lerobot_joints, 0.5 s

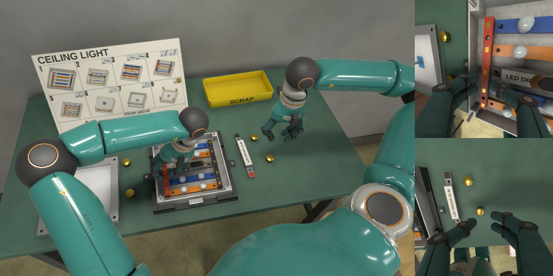R joints 125 90 -69 128 -67 96 -7, 400 -232 108, 0 -1 -100, -24 -97 1, 24, tips 0 -21 145, 12 20 146, -12 20 147. L joints 138 49 -93 112 -79 97 -14, 453 104 43, 9 36 -93, -21 -90 -37, 18, tips 0 18 145, 12 -17 147, -12 -17 147. Torso joints 312. Base. Camera 65 158 738, 53 -25 -81, -41 -91 1
{"right_j1.pos": 125.2, "right_j2.pos": 89.5, "right_j3.pos": -68.6, "right_j4.pos": 128.1, "right_j5.pos": -67.1, "right_j6.pos": 96.0, "right_j7.pos": -7.2, "right_grip.pos": 19, "right_thumb_x.pos": 0.0, "right_thumb_y.pos": -21.2, "right_thumb_z.pos": 145.3, "right_index_x.pos": 11.5, "right_index_y.pos": 19.8, "right_index_z.pos": 146.4, "right_middle_x.pos": -11.5, "right_middle_y.pos": 19.9, "right_middle_z.pos": 146.7, "left_j1.pos": 138.1, "left_j2.pos": 49.4, "left_j3.pos": -92.8, "left_j4.pos": 112.0, "left_j5.pos": -79.4, "left_j6.pos": 96.9, "left_j7.pos": -14.1, "left_grip.pos": 14, "left_thumb_x.pos": 0.0, "left_thumb_y.pos": 18.3, "left_thumb_z.pos": 145.1, "left_index_x.pos": 11.5, "left_index_y.pos": -17.0, "left_index_z.pos": 146.9, "left_middle_x.pos": -11.5, "left_middle_y.pos": -17.1, "left_middle_z.pos": 146.6, "t1.pos": 311.6, "forward.pos": 0.0, "left.pos": 0.0, "turn_left.pos": 0.0}

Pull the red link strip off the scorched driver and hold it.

{"right_j1.pos": 125.2, "right_j2.pos": 89.4, "right_j3.pos": -68.6, "right_j4.pos": 128.0, "right_j5.pos": -67.2, "right_j6.pos": 96.0, "right_j7.pos": -7.2, "right_grip.pos": 19, "right_thumb_x.pos": 0.0, "right_thumb_y.pos": -21.1, "right_thumb_z.pos": 146.1, "right_index_x.pos": 11.5, "right_index_y.pos": 19.8, "right_index_z.pos": 146.4, "right_middle_x.pos": -11.5, "right_middle_y.pos": 20.4, "right_middle_z.pos": 146.7, "left_j1.pos": 137.0, "left_j2.pos": 49.0, "left_j3.pos": -93.3, "left_j4.pos": 112.2, "left_j5.pos": -80.6, "left_j6.pos": 96.1, "left_j7.pos": -13.7, "left_grip.pos": 13, "left_thumb_x.pos": 0.0, "left_thumb_y.pos": 16.5, "left_thumb_z.pos": 145.4, "left_index_x.pos": 11.5, "left_index_y.pos": -14.4, "left_index_z.pos": 146.9, "left_middle_x.pos": -11.5, "left_middle_y.pos": -15.1, "left_middle_z.pos": 146.5, "t1.pos": 311.6, "forward.pos": 0.0, "left.pos": 0.0, "turn_left.pos": 0.0}
